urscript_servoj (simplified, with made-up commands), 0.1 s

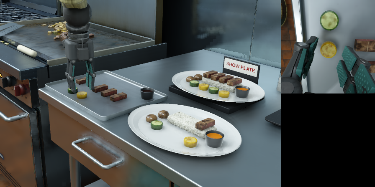R joints 112 13 26 92 -54 -36 -31, 784 -128 51, 0 0 -100, 98 -22 0, 48. Torso joints 845. Camera 242 -1113 458, 58 72 -37, 78 -62 2
servoj([1.9632, 0.2293, 0.4464, 1.6003, -0.9453, -0.6338, -0.5392])
rq_move(146)
set_torso([0.845])

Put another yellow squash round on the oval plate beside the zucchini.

servoj([1.9527, 0.2274, 0.4445, 1.5930, -0.9456, -0.6283, -0.5410])
